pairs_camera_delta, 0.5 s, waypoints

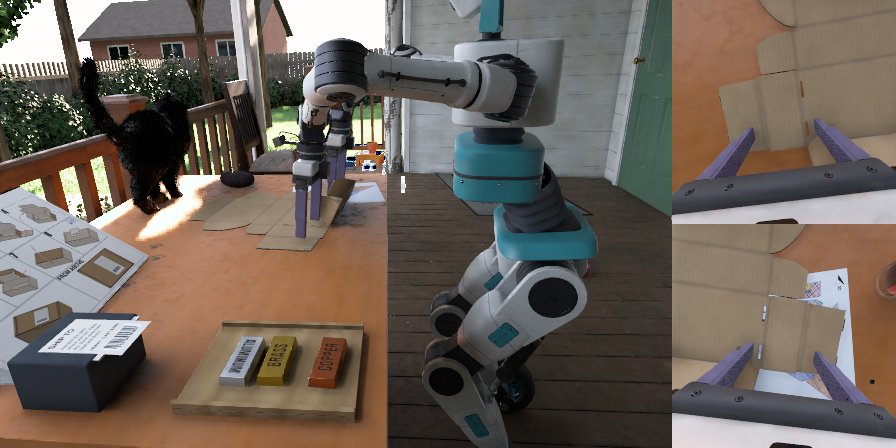R 0 -115 1404, -6 93 37, 23 -35 91, 110. L -69 -1 1125, -6 93 37, 23 -35 91, 110. Base. Camera 413, -5 -94 -35

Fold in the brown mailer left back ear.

R: position x=-7 y=-30 z=+78 rotation rx=-0.7 ry=+1.2 rz=-3.4 grip=-69 | L: position x=-49 y=+18 z=-69 rotation rx=-0.7 ry=+1.4 rz=-3.3 grip=-78 | base forward=+0 left=+0 turn_left=+0.0
